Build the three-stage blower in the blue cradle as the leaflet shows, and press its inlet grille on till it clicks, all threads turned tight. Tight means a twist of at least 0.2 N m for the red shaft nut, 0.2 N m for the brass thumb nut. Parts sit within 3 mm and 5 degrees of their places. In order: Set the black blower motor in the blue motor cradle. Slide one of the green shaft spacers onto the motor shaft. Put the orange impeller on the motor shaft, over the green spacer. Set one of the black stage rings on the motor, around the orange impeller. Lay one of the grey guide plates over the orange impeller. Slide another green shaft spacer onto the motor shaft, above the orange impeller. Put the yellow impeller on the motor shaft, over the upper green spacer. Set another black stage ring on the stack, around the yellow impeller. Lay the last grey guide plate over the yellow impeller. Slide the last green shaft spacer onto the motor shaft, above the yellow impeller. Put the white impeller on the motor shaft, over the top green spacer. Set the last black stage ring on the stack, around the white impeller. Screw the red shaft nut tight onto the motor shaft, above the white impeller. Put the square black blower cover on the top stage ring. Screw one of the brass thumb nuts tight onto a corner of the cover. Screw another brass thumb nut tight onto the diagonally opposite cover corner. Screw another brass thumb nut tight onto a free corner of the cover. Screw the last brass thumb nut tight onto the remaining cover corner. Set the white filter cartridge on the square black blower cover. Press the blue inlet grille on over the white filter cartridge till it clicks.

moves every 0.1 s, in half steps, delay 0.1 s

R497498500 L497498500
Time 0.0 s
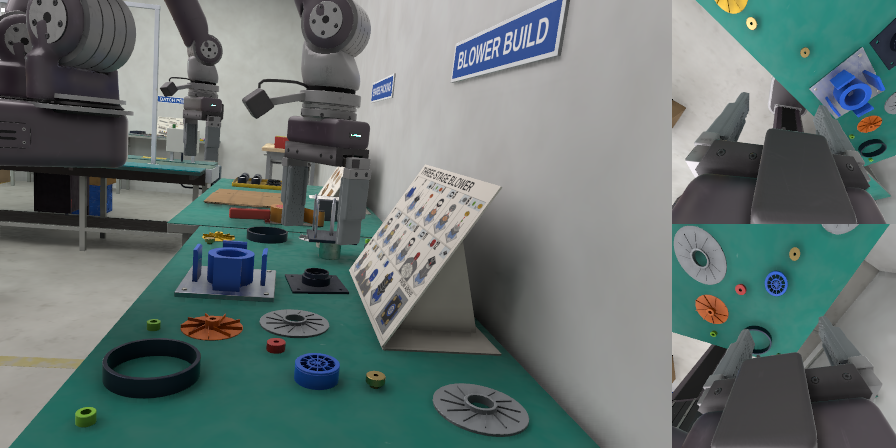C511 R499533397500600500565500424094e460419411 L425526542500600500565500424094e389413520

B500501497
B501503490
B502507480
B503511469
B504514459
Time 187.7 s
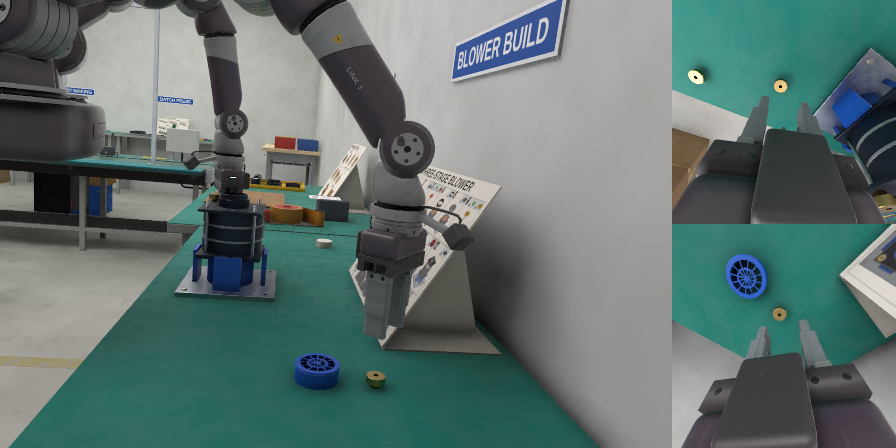C511 R523564405500600500554500584043e473458410 L442564540500600500541500409043e422439530

hold
hold
hold
L500520500
L501542502
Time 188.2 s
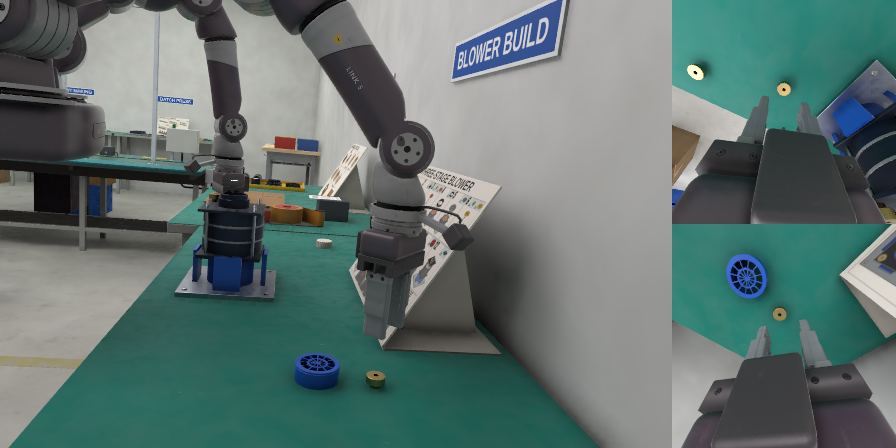C511 R523564405500600500554500584043e473458410 L442566541500600500546500411043e422441531

L500556503
L500556503
L498550501
L498538501
L498522501
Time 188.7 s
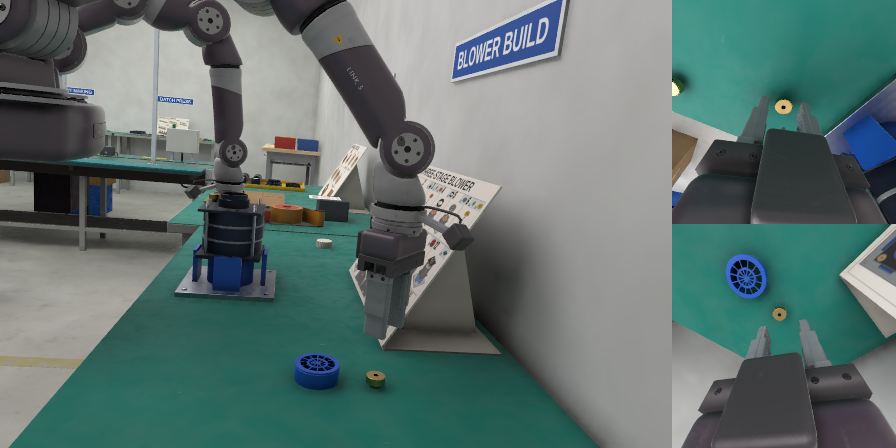C511 R523564405500600500554500584043e473458410 L442580541500600500546500411043e427454533

L500510500
L499504498
hold
hold
L498498501500500500460
L498498501500500500460
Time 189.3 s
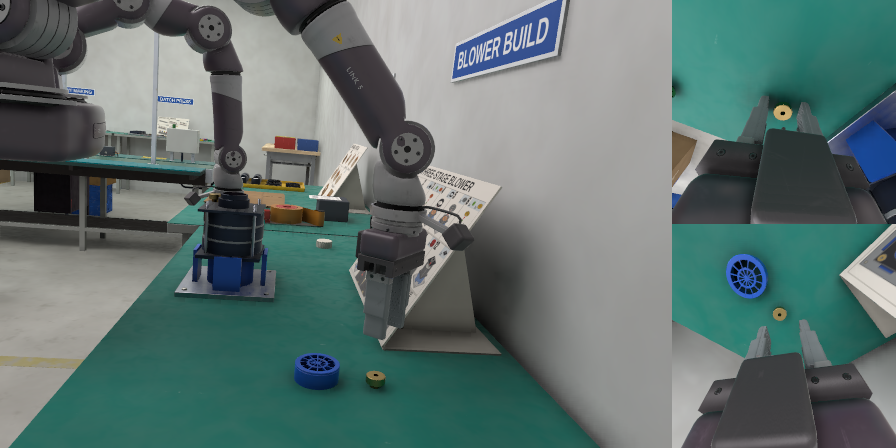C511 R523564405500600500554500584043e473458410 L442583541500600500546500411043e428457534

L497498500499500498465
L497500500
hold
hold
L499476498500496500500
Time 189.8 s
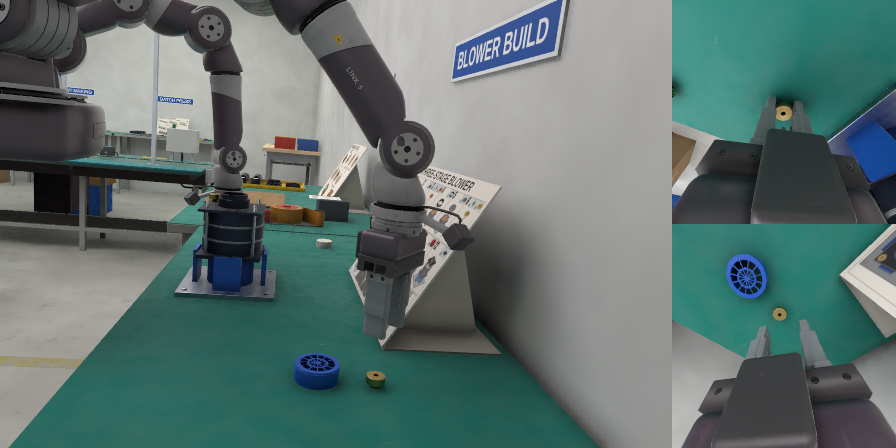C511 R523564405500600500554500584043e473458410 L442583541501600500546499411024e427457534

L499448493500492500500
L507428477500478500500
L515416460498462501500
L518410452498450501500
L520412448498448501500
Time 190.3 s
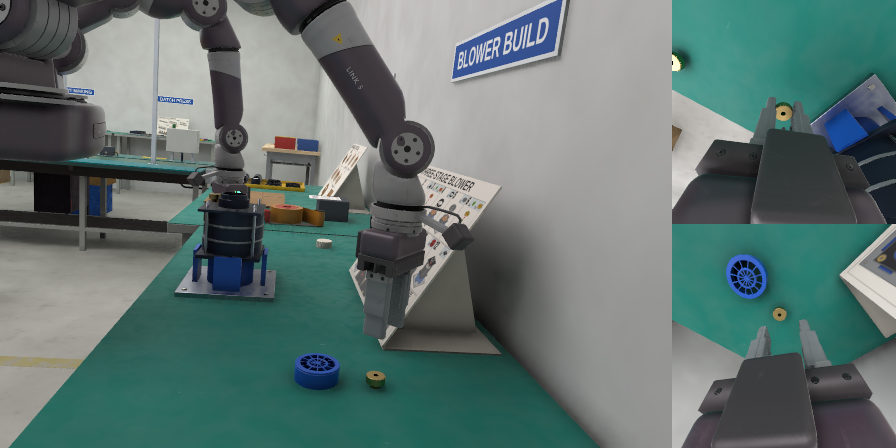C511 R523564405500600500554500584043e473458410 L444569536501600500560500420024e425444528

L520414448498446501500
L522412447498444501500
L522414444497442500500
L524418440497438500500
L528428432498430501500
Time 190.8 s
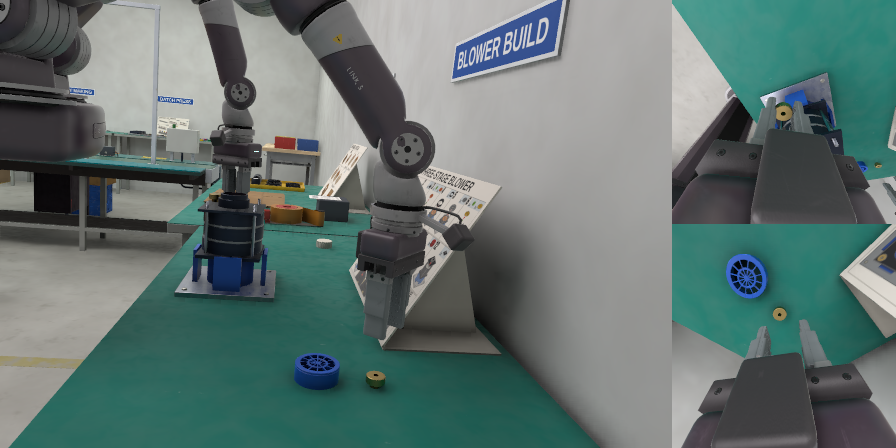C511 R523564405500600500554500584043e473458410 L450546522501600501592500460024e418426515

L530444428498426501500
L532462424497422500500
L532478424497420500500
L533490423497420500500
L530496428497426500500
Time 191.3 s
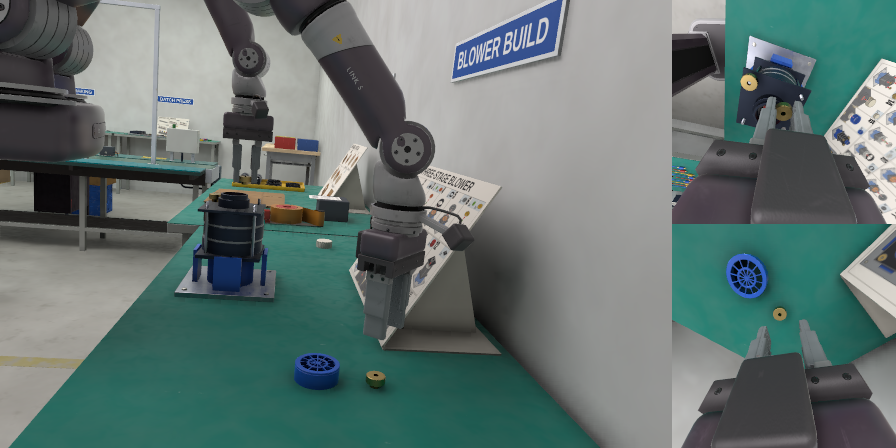C511 R523564405500600500554500584043e473458410 L459533503500600501596500529024e416420503

L523498441499438498500
L516498459499456498500
L508498478499476498500
hold
hold
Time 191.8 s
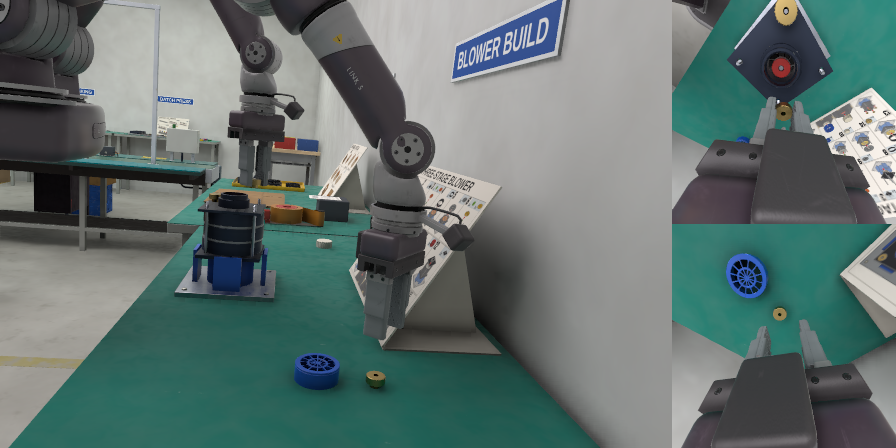C511 R523564405500600500554500584043e473458410 L465532489500600500571500570024e418422496

hold
L503510490e503516495
L506520482
L506522482
L504518486
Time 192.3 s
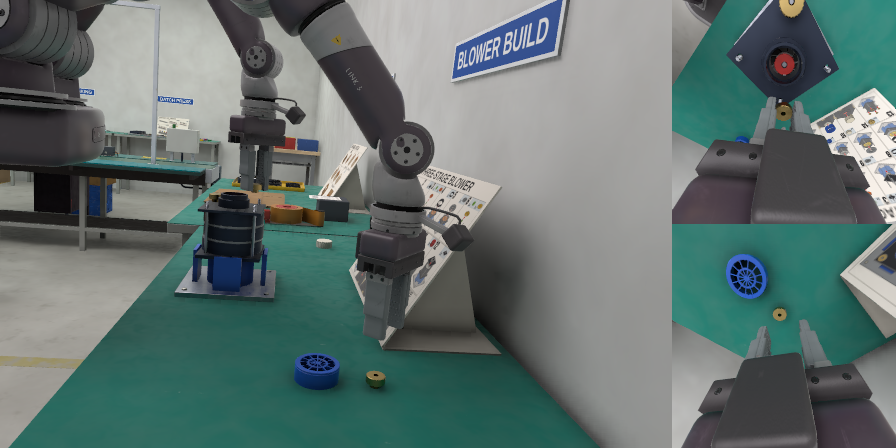C511 R523564405500600500554500584043e473458410 L466535487500600500571500570024e419425495

L499512493
hold
L496498501500500500500
hold
L498500501
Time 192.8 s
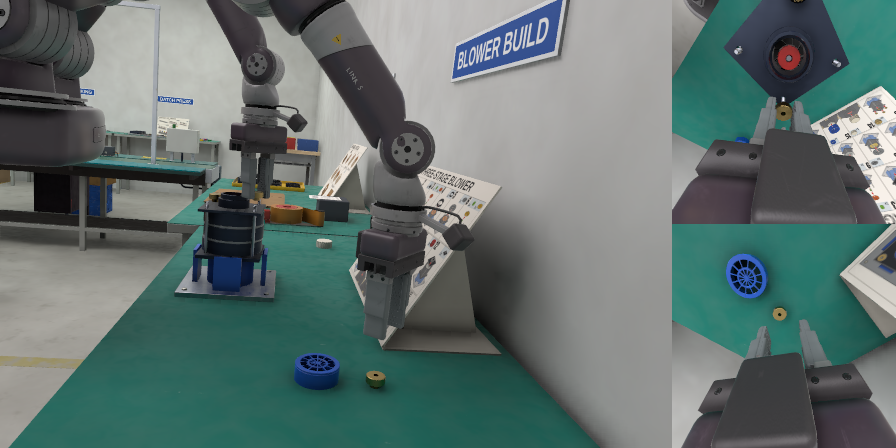C511 R523564405500600500554500584043e473458410 L467538485500600500571500570024e421427493

L498504501
L497506502
L497508502
L496508501
L497508500
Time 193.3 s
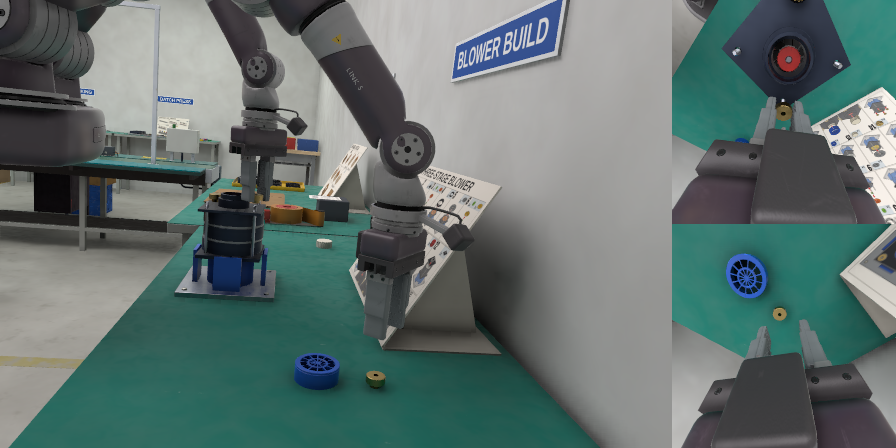C511 R523564405500600500554500584043e473458410 L467539485500600500571500570024e422428493

L498510501
L498510501
L498508501
L498508501
L498508501
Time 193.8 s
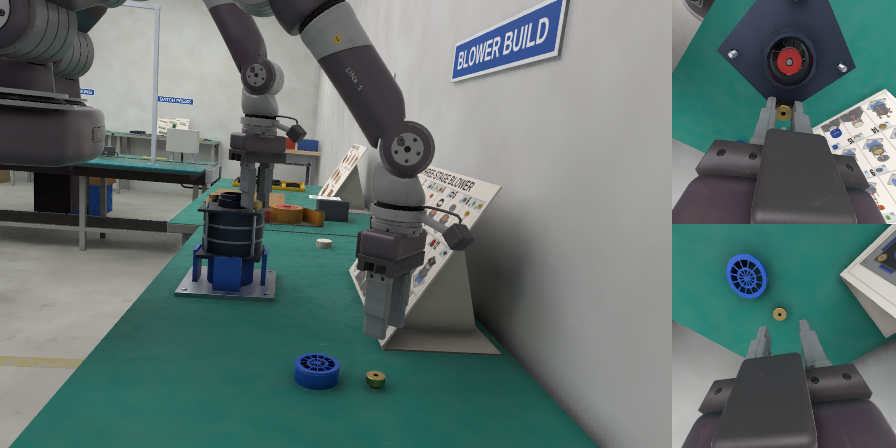C511 R523564405500600500554500584043e473458410 L466542485500600500571500570024e423430493

L498506501
hold
L498498501
hold
hold
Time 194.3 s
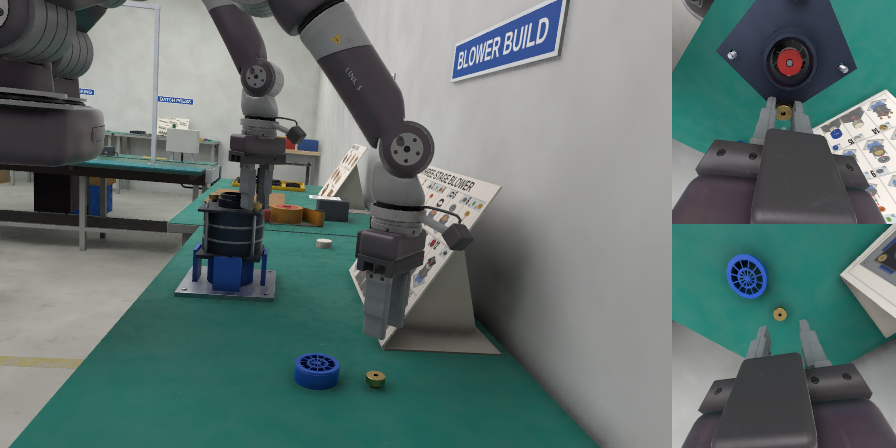C511 R523564405500600500554500584043e473459410 L466543485500600500571500570024e423431493

hold
hold
hold
L498500501500508500500
L498500501500550497500
L498500501500594497500
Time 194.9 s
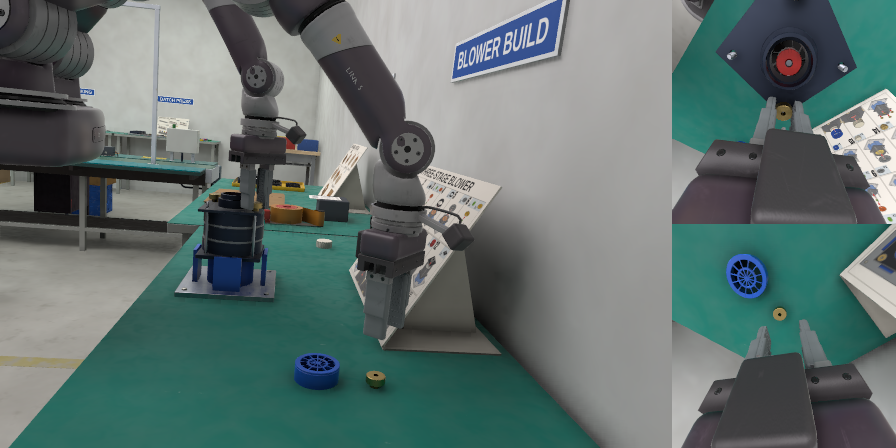C511 R523564405500600500554500584043e473458410 L466543485500600500573500569024e423431493

L500502500500616500500
L500502500500618500500
L500502500502620499500
L500502500502620499500
L499502498502618499500
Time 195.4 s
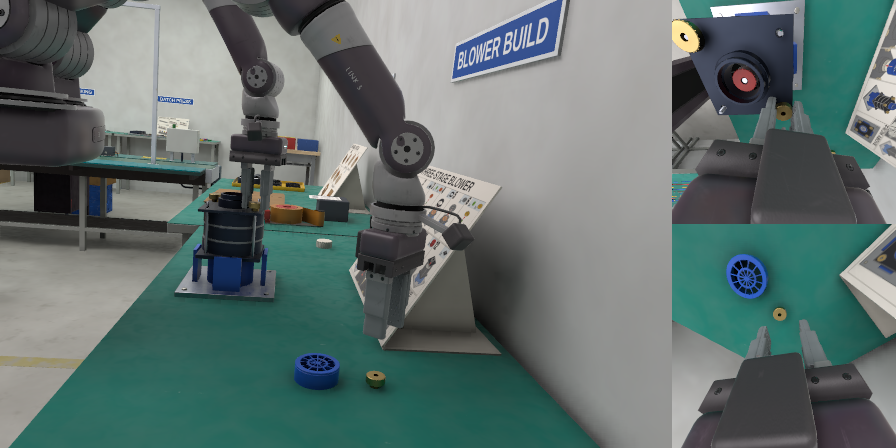C511 R523564405500600500554500584043e473458410 L467543485500600500597500474024e423431493

L497502500500618500500
L497502500501620502500
L497502500503618500500
L497502500502618499500
L497502500500620500500
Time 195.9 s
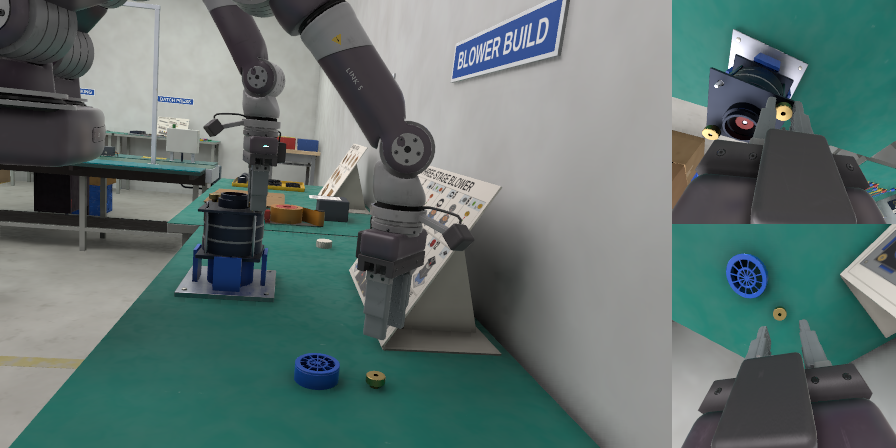C511 R523564405500600500554500584043e473458410 L467543485501600500520500402024e423431493

L497502500501618502500
L496502501503620500500
L496502501502620499500
L496502501502618499500
L496502501502620499500
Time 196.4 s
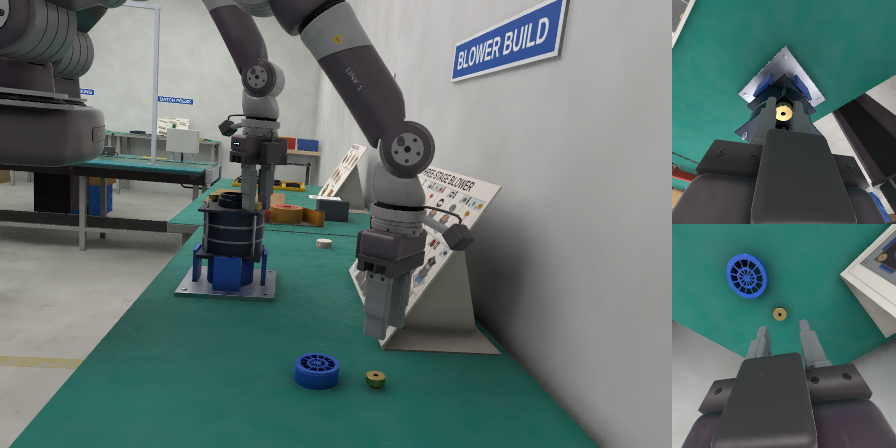C511 R523564405500600500554500584043e473458410 L467543485500600500420500440024e423431493

L496502501502620499500
L497502502502620499500
L497502502502618499500
L497502502502618499500
L497502502502620499500
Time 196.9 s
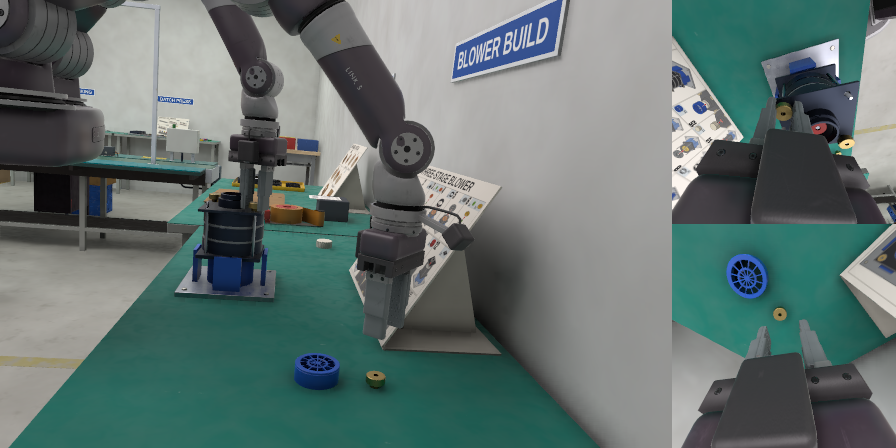C511 R523564405500600500554500584043e473458410 L467543484500600500411500545024e423431493

L497502502502618499500
L497502502502612499500
L498502501500570500500
L498502501500526500500
hold
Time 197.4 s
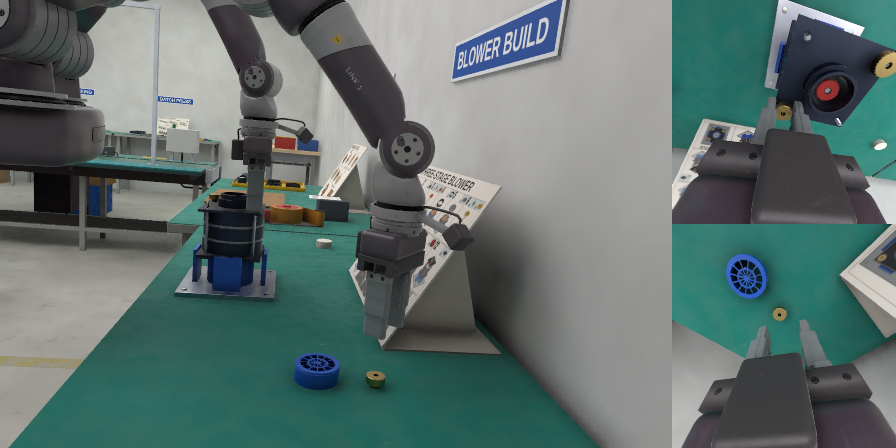C511 R523564405500600500554500584043e473458410 L466543485500600500487500599024e423431493

hold
hold
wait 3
L501500502500450500510
L501500502500400500507
L501500502500380500500
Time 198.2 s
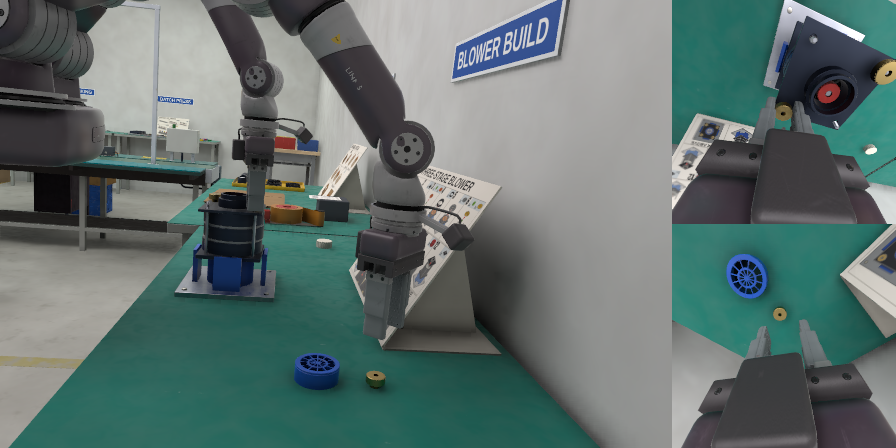C511 R523564405500600500554500584043e473458410 L467543485500600500465500594033e423431493

L497498502500382500500
L496498501500382500500
L496498501499382498500
L497498500499384498500
L498498501500382500500
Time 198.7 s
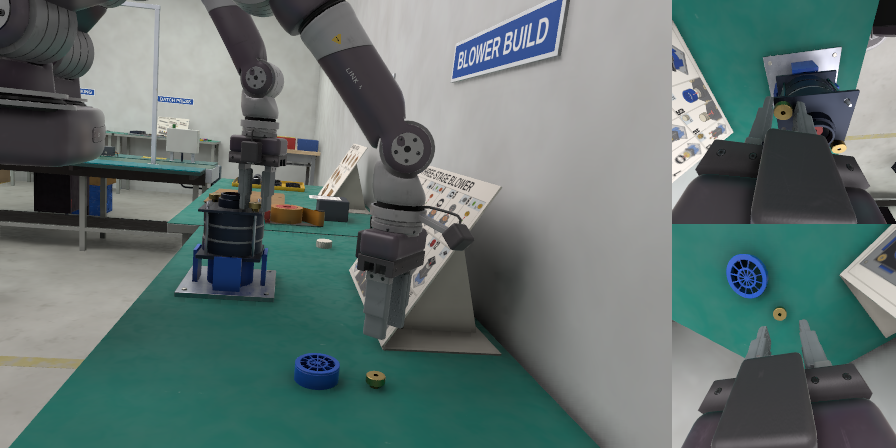C511 R523564405500600500554500584043e473458410 L467543485501600500401501510031e423431493

L498498501500384500500
L497498500500382500500
L496498501497382500500
L497498502497382500500
L497498502500382500500
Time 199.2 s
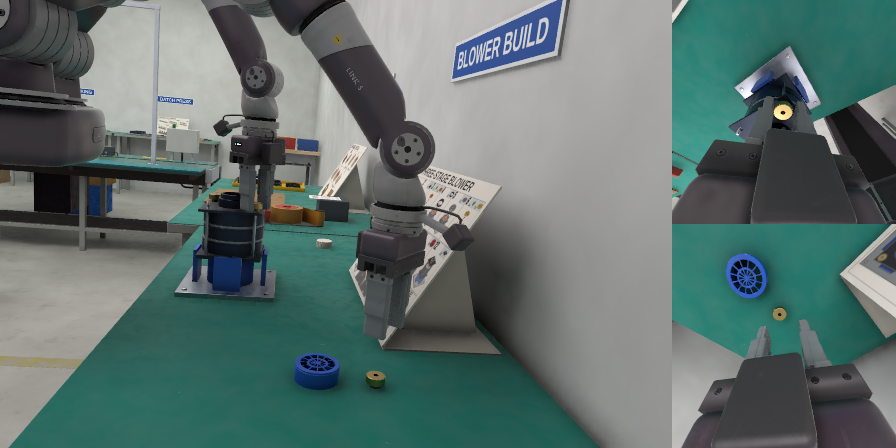C511 R523564405500600500554500584043e473458410 L467543485500600500446500416031e423431493

L498500501500382500500
L497500500499384498500
L497498500499384498500
L496498501497382500500
L497498502497382500500
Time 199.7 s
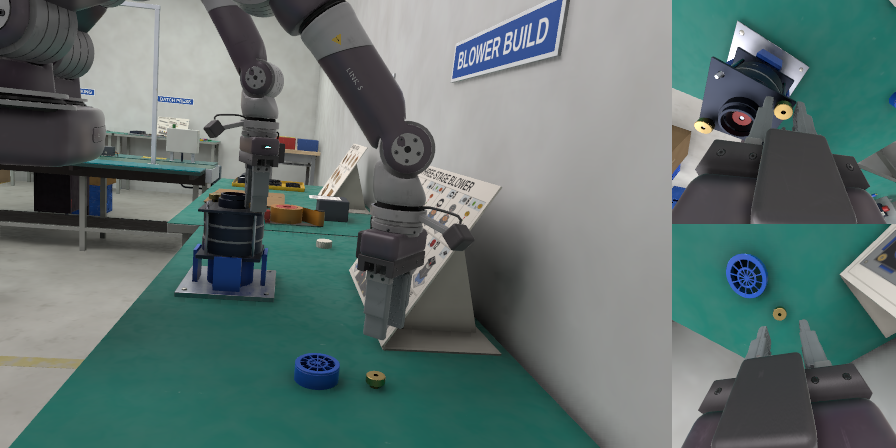C511 R523564405500600500554500584043e473458410 L467543485501600501551500414031e423431493

L498498501500382500500
L498498501500382500500
L497498500499384498500
L497498500499382498500
L496498501500384500500
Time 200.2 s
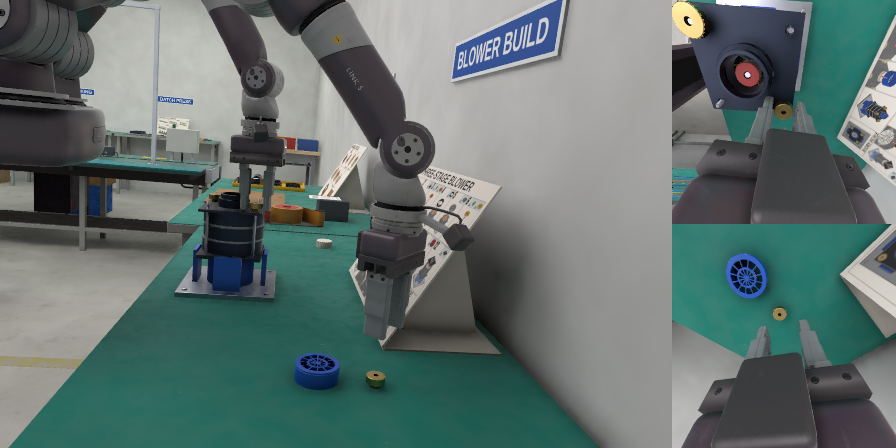C511 R523564405500600500554500584043e473458410 L467543485501600501600499507031e423431493

L497500502500382500500
L498500501499384498500
L498498501499392498500
L497498502499430498500
L496498501500474500500
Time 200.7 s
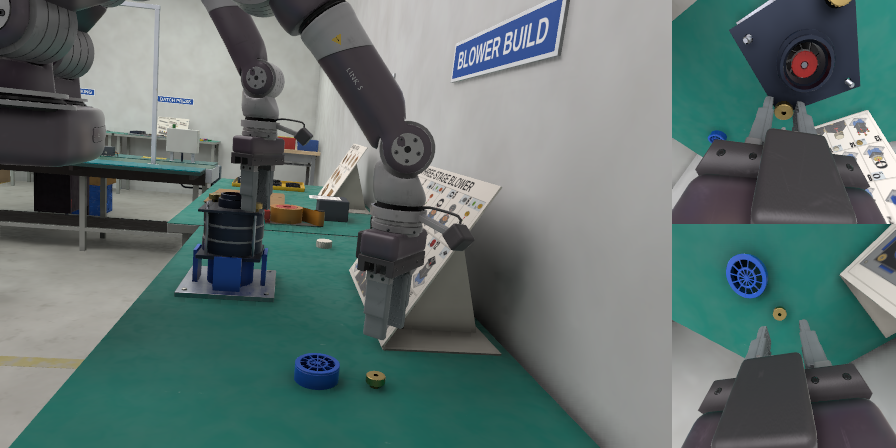C511 R523564405500600500554500584043e473458410 L467543485500600500545500589031e423431493

hold
hold
L498498501500552500469
L498498501500600500500
L498498501500618500500
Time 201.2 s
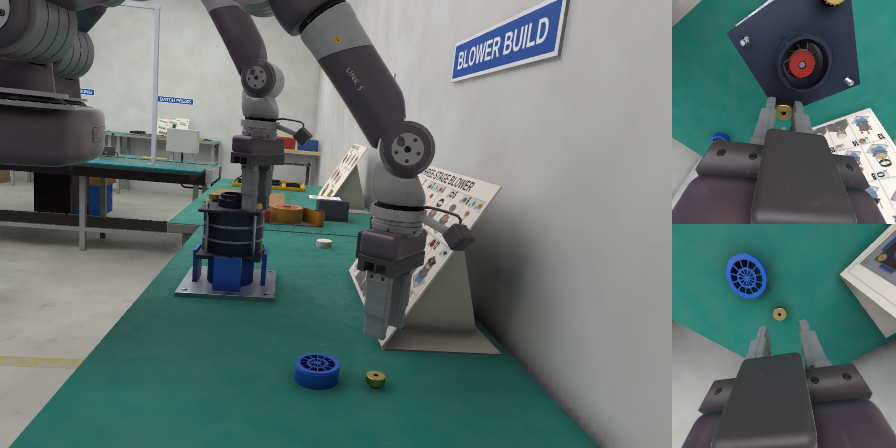C511 R523564405500600500554500584043e473458410 L467543485500600500562500578024e423431493

L497498500500620500500
L497498500500618500500
L497498500502618499500
L497498500502618499500
L497498500500620500500
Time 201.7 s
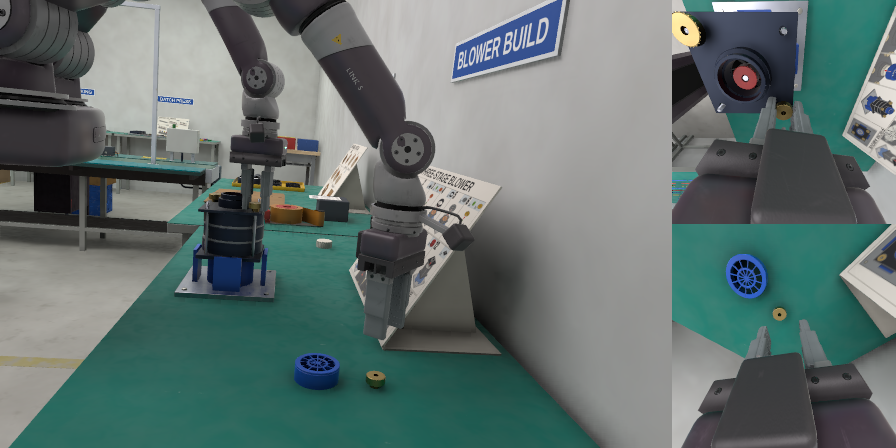C511 R523564405500600500554500584043e473458410 L467543485500600501598500478024e423431493

L497498500500618500500
L496498501500618500500
L496498501500620500500
L496498501501620502500
L496498501503618500500
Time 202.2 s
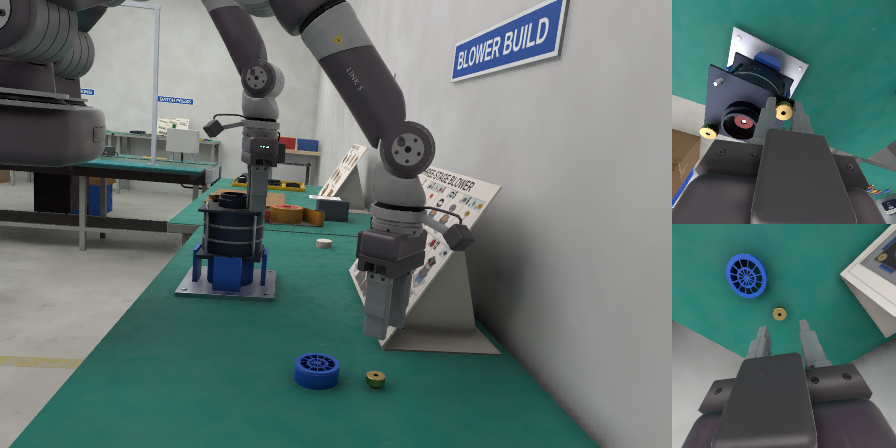C511 R523564405500600500554500584043e473458410 L467543485500600500524500403024e423431493

L496498501502620499500
L496498501500618500500
L496500501501620502500
L496500501503618500500
L496500501502620499500
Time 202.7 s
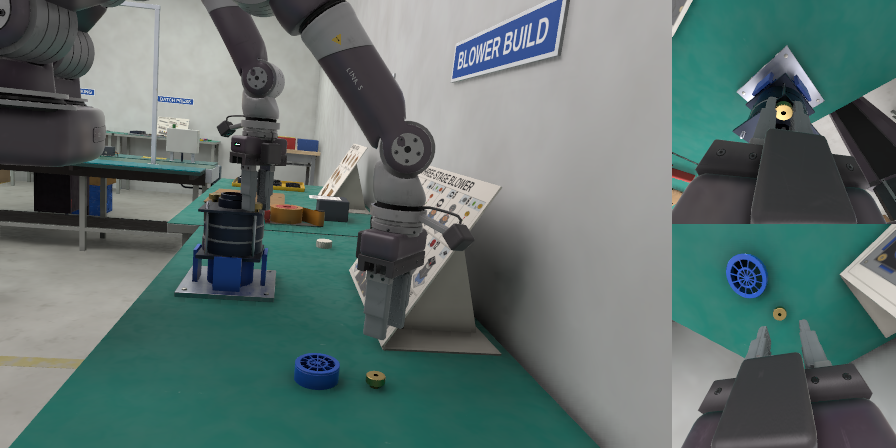C511 R523564405500600500554500584043e473458410 L467543485500600500423500436024e423431493

L496500501502620499500
L496500501502620499500
L496500501502618499500
L496500501502620499500
L497500502502620499500
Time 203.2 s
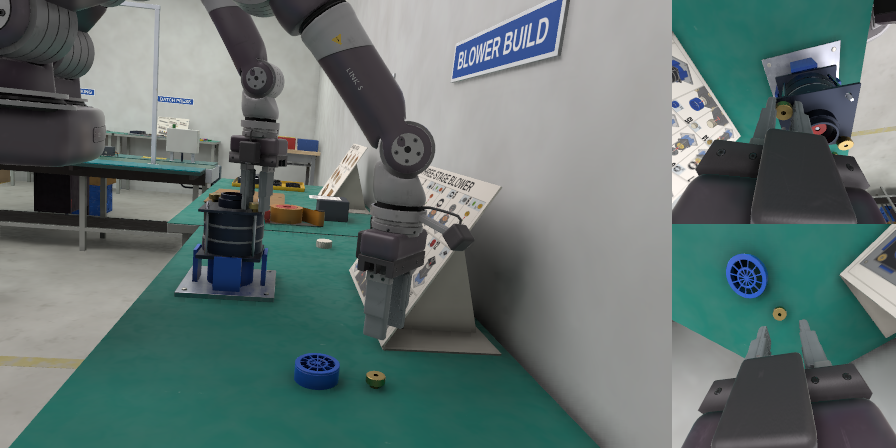C511 R523564405500600500554500584043e473458410 L467543485500600500409500542024e423431493

L497500502500618500500
L498500501500618500500
L497500500500612500500
L497500500502570499500
hold
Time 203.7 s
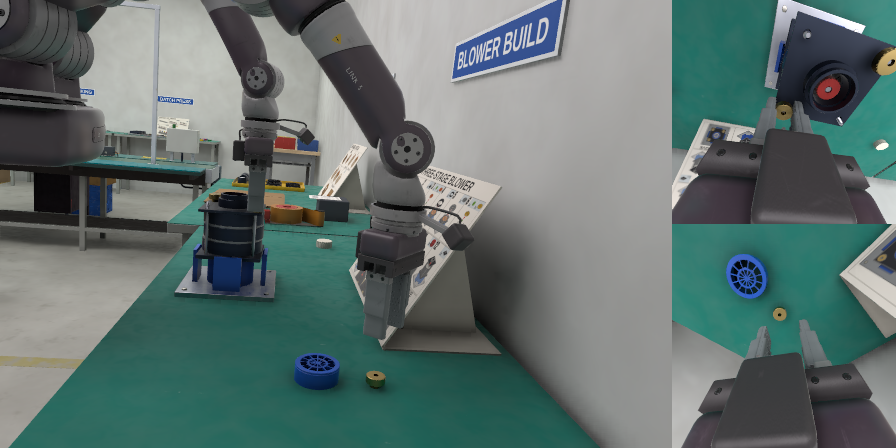C511 R523564405500600500554500584043e473458410 L467543485500600500491500600024e423431493

L497498500500504500500
hold
hold
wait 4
L497498500500450500510
L497498500500400500507
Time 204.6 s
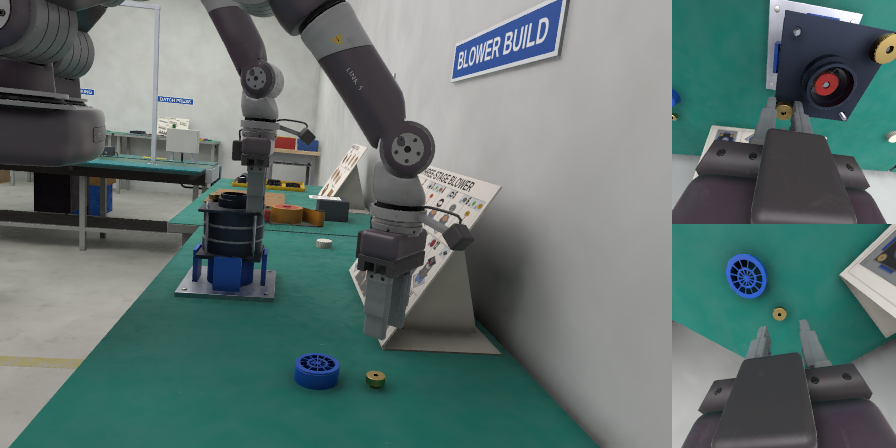C511 R523564405500600500554500584043e473458410 L467543485500600500496500600024e423431493

L498498501500382500500
L498498501499380498500
L498498501499380498500
L497498502498380501500
L497498502498382501500
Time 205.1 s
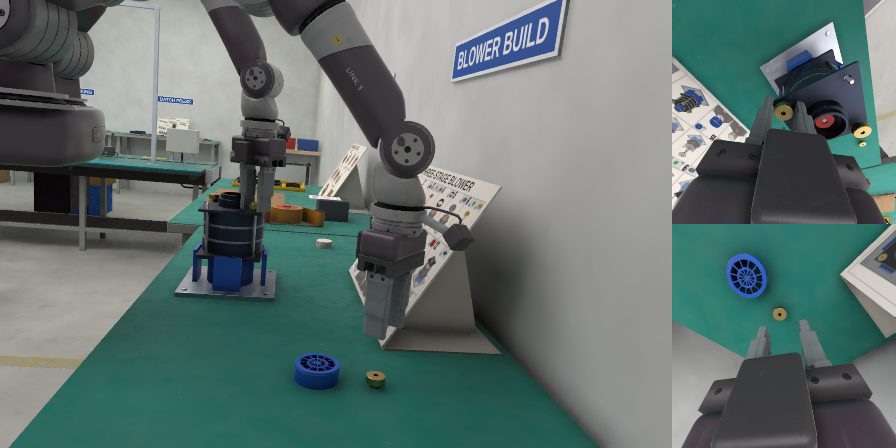C511 R523564405500600500554500584043e473458410 L467543485501600500412500547031e423431493

L498500501500382500500
L497500500500380500500
L497498500500380500500
L496498501499380498500
L497498502499382498500
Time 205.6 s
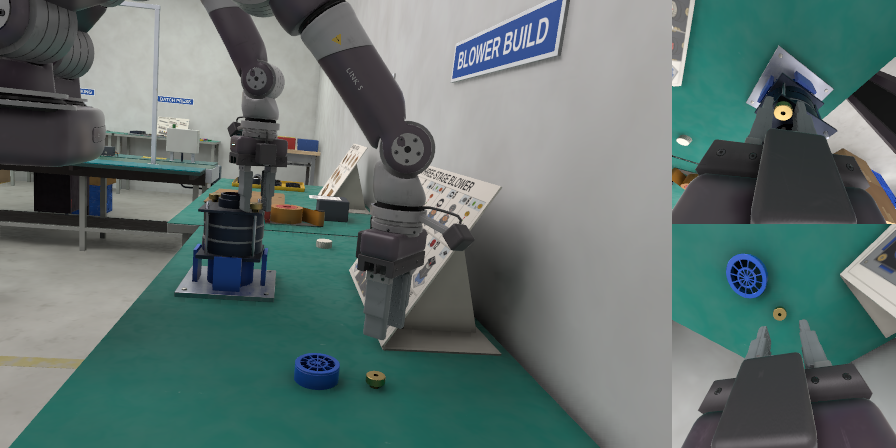C511 R523564405500600500554500584043e473458410 L467543485500600501419500441031e423432493

L498498501500380500500
L498498501498380501500
L497498500499382498500
L496498501499382498500
L496498501499382498500
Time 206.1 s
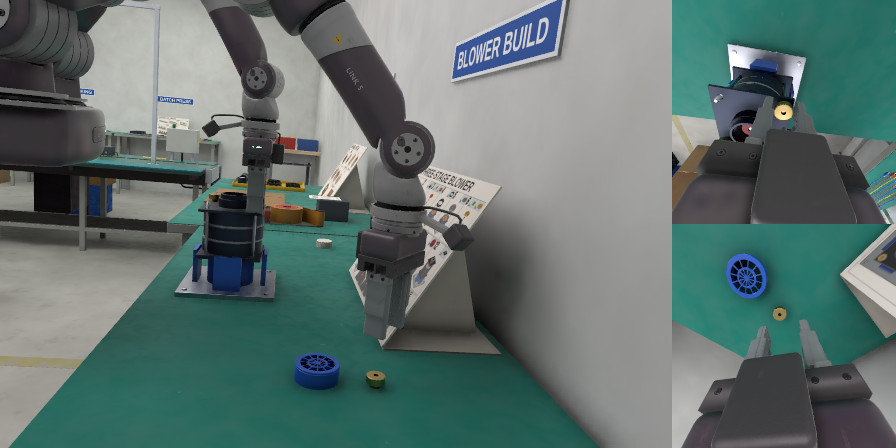C511 R523564405500600500554500584043e473458410 L467543485500600501518501402031e423432493

L498498501498380501500
L498498501498382501500
L498500501499380498500
L498500501499380498500
L496498501500382500500
